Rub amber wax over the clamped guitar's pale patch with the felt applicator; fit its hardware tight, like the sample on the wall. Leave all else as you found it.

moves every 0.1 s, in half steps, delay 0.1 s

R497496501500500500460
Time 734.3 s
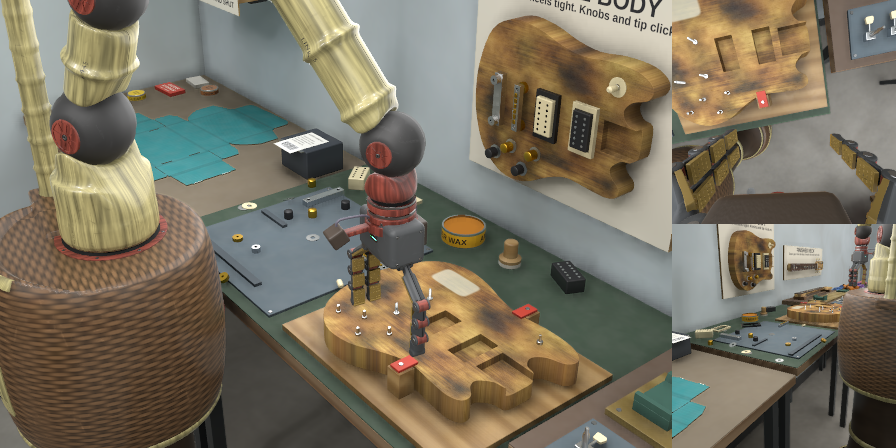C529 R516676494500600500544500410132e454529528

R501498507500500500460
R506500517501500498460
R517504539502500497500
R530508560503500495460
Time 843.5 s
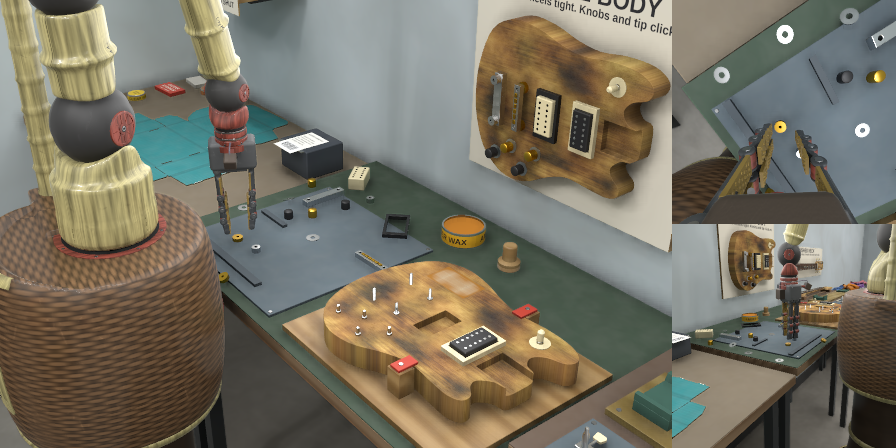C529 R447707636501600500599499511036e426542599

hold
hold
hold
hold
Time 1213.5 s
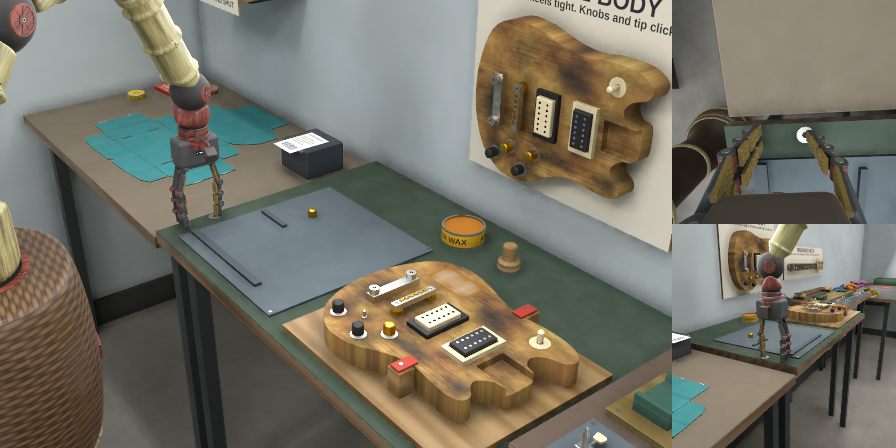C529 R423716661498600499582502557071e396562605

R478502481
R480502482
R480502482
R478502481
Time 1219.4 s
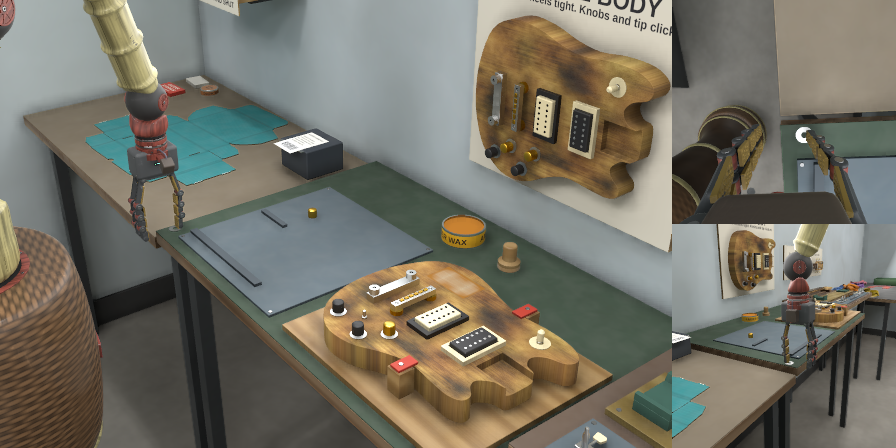C529 R403716648498600499582502557071e386555602

R484502487
R485502485
R485502485
R485504485
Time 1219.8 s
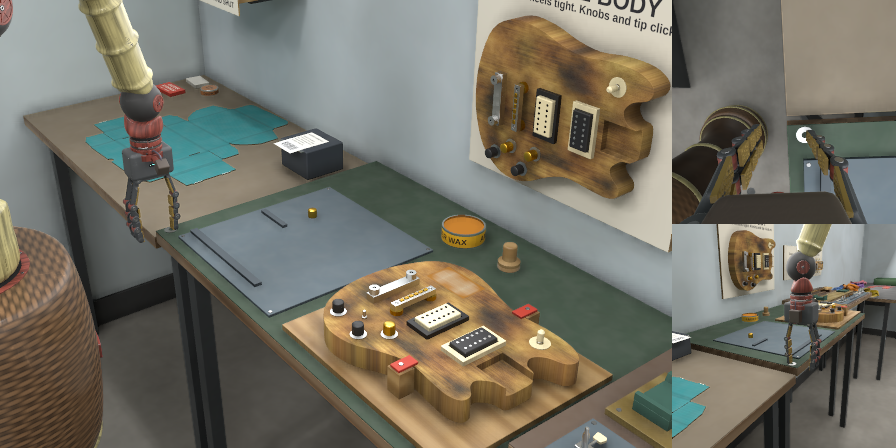C529 R401716647498600498582502557071e385554602

R487502486
R485502485
R484502487
R487502486
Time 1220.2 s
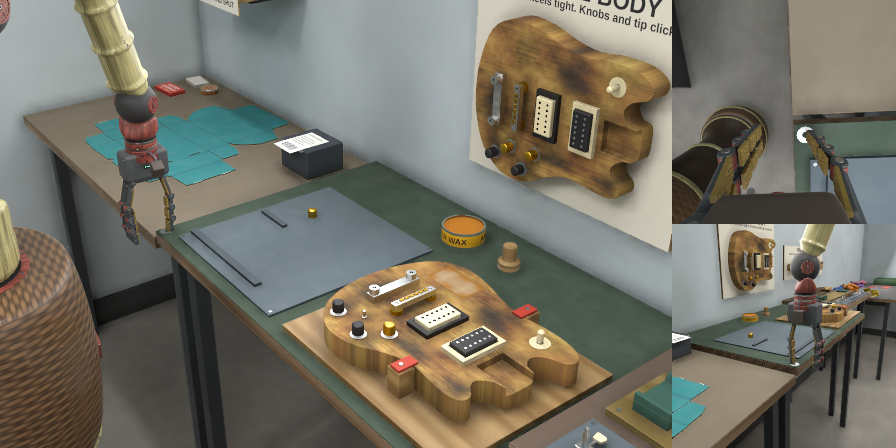C529 R398716645498600499582502557071e384553601

R491502488
R491502491
hold
hold
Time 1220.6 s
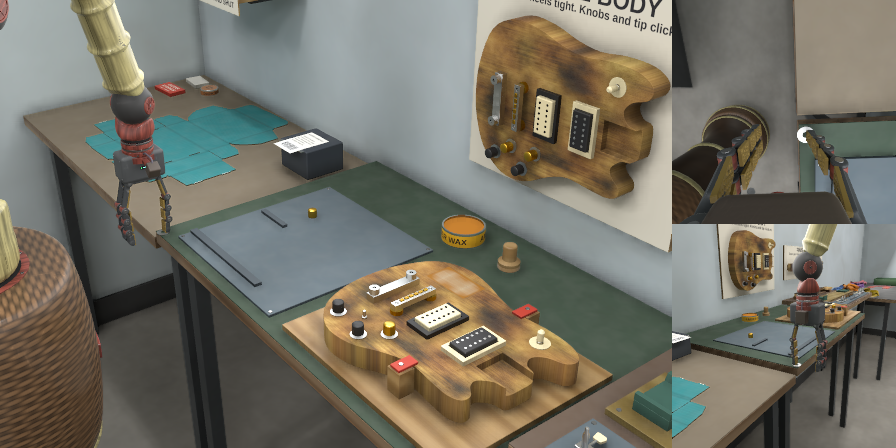C529 R397716644498600499582502557071e383553601

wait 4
R497502494
R495502493
R493502492
R492502489
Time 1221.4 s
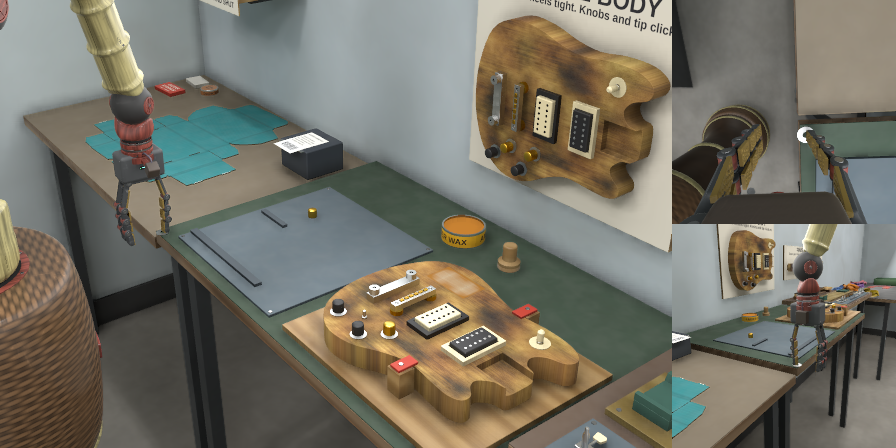C529 R397716644498600498582502557071e383553601

R492502489
hold
R495502493
hold
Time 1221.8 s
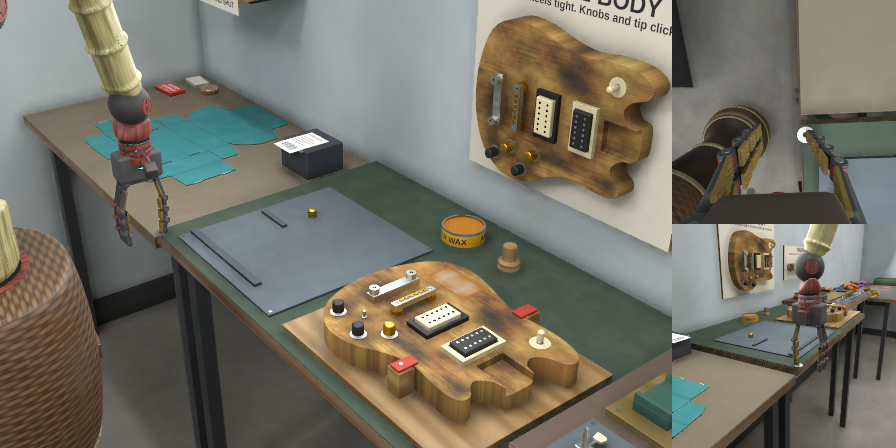C529 R396716644498600498582502557071e382552601

hold
hold
hold
R497502494
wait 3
R498502492
R499502490
R502502488
R504502484
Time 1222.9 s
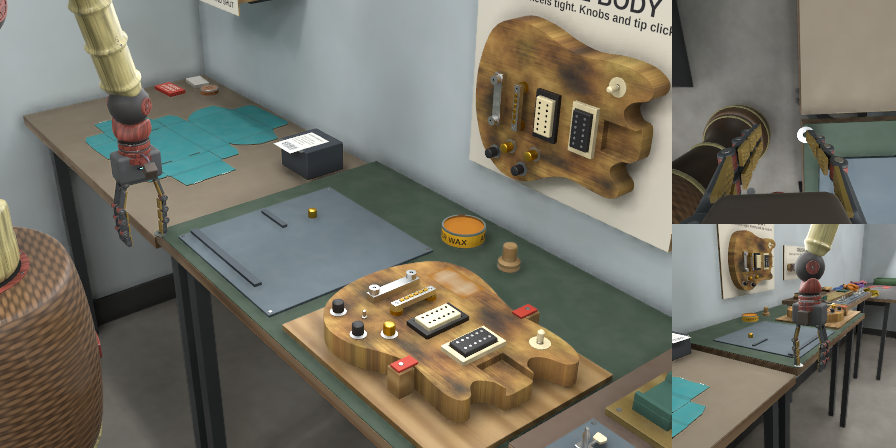C529 R396716643498600498582502557070e382552601

R504502484
R503502486
R501502489
R499502490
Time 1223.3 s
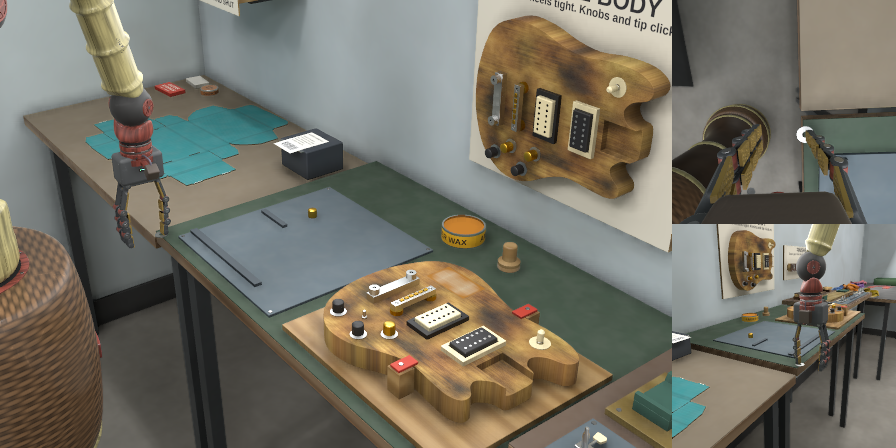C529 R397716642498600499582502557070e383552600

hold
R498502492
hold
hold
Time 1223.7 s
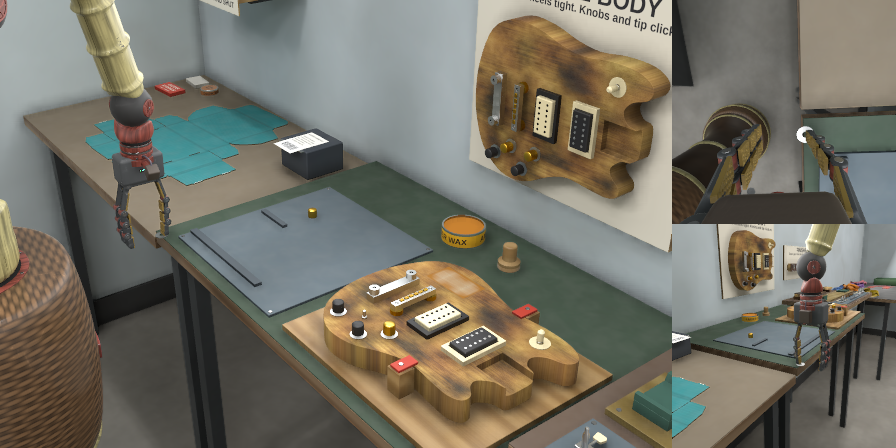C529 R397716641498600498582503557070e384552600

hold
hold
hold
R498494495500500500500
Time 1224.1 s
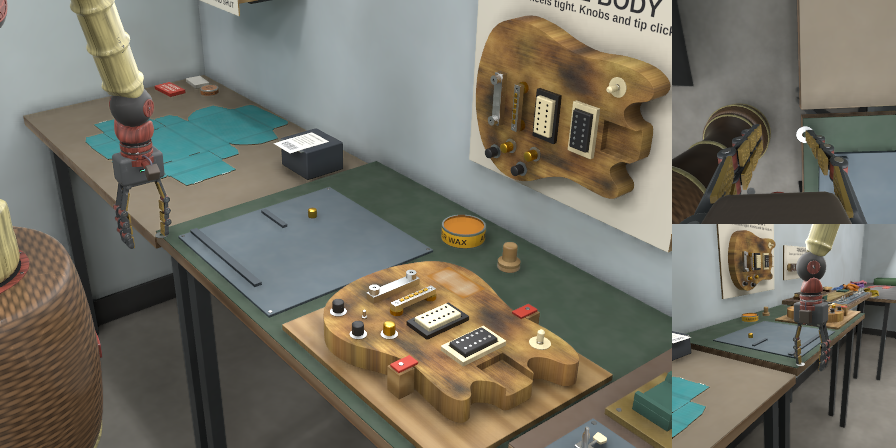C529 R397716641498600498582503557070e384552600

R498490492499500502500
R498480495
R499470497500500500500
R498464499504500493500
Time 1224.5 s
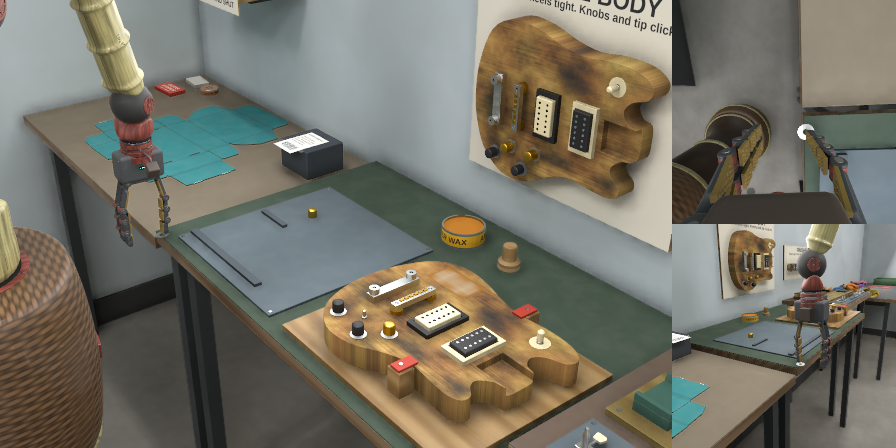C529 R397714641497600498582503557070e383551599

R499464497509500484460
R499474497513500480460
R497484496517500478460
R497490498518500476500
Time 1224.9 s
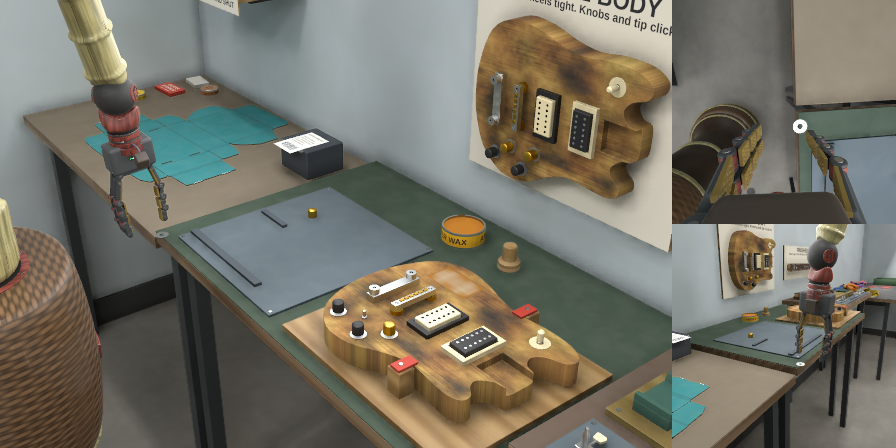C529 R397708641509599506582489557068e379545594

R497492498516500475461
R497496496516500475500
R498500495519500474500
R498502495520500472500
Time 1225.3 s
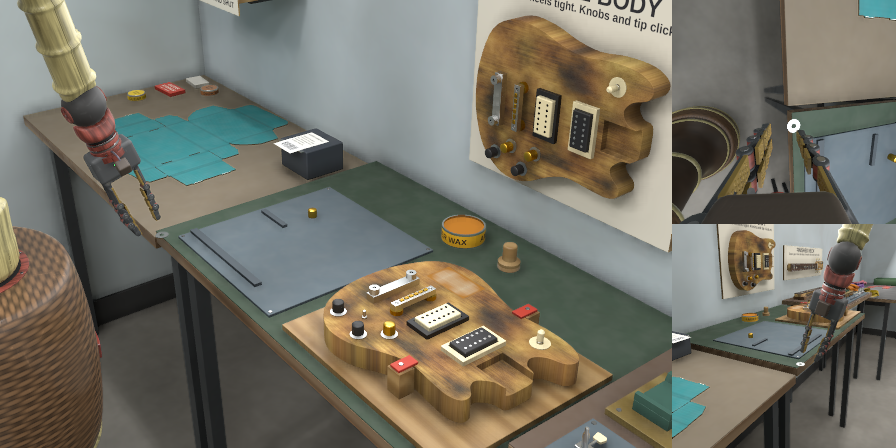C529 R396708641527595518578468554036e369548583

R499502497521502471500
R499506497523502467500
R498512495529500457500e458566486
R498516495535500449500
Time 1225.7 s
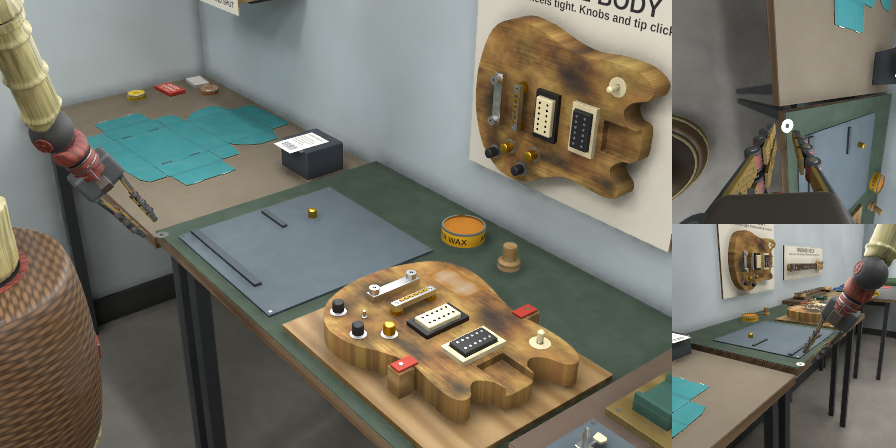C529 R396709640548582531567442546026e360561566

R495518502537498450500e452586544
R494516499534498455500
R495514497532498459500
R497514494528500463500e456590567
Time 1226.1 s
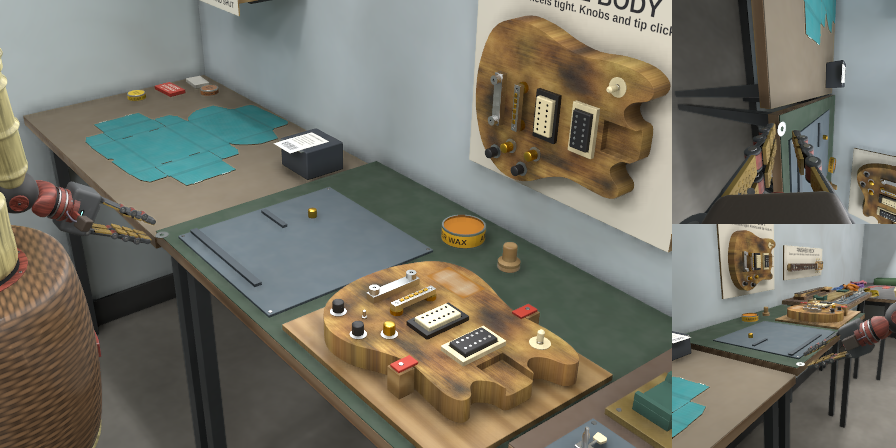C529 R395714640571550548542414529026e351577573

R498514492523500467500
R498512495515500477500e472570551
R499506493510500487500e481540542
R500504496
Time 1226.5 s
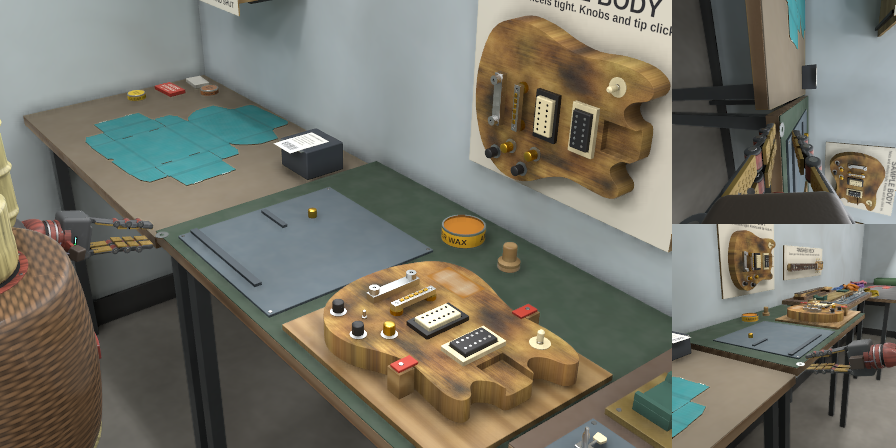C529 R394717640579529554524404516026e343594585

R500500496501500498500
hold
hold
hold
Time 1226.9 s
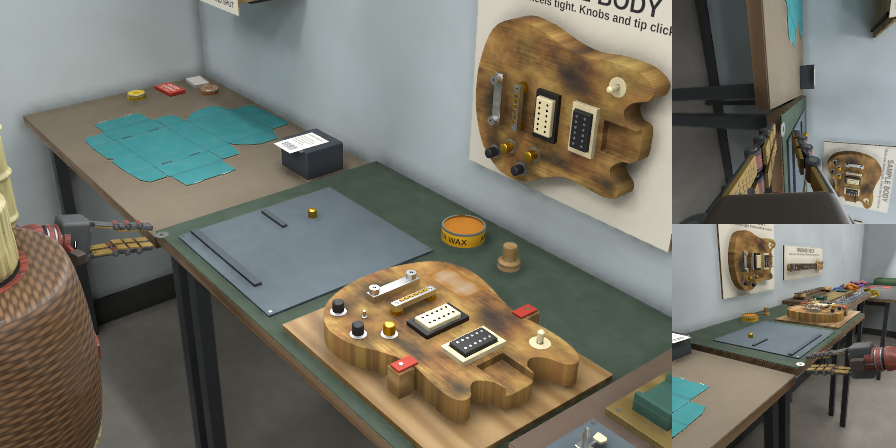C529 R394718639580526554522403515026e342596587

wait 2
R502498501501500498500
R505498503e503508515
R509498505501500498500
R512500507
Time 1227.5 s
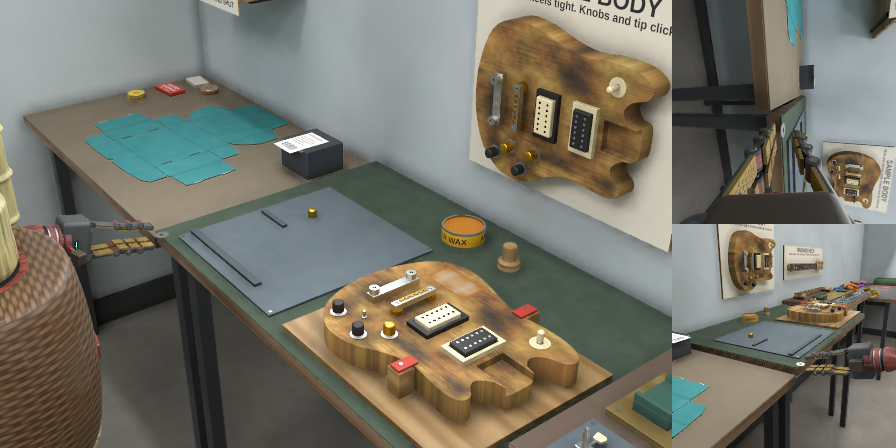C529 R395718640580525555521403514026e342597588

R511500509
R512500507
R509498505
R505498503
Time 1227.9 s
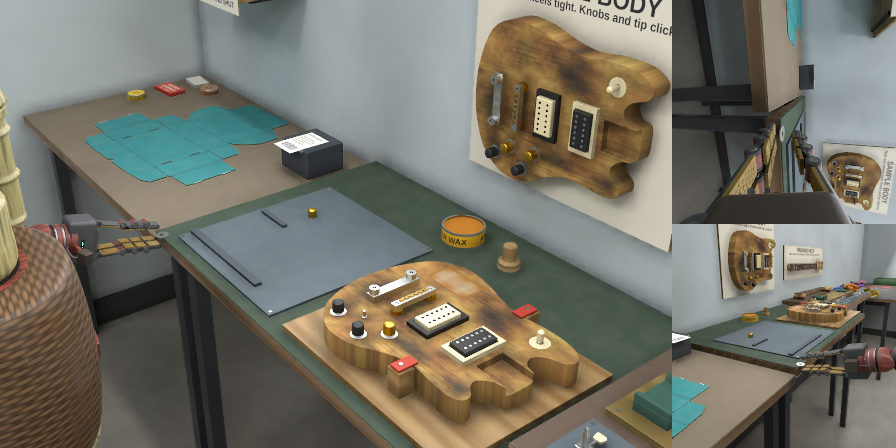C529 R398719642580525555520403514026e345598590

R502496501
Re495502541
Re494502540
R499498497500500500474
